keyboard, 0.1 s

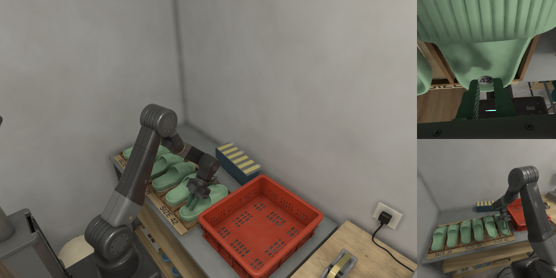R -119 966 867, -44 82 -37, 64 0 -76, 18. Base. Camera 1034, -2 56 83, 100 3 0

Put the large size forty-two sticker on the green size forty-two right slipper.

> f4 w1 x1
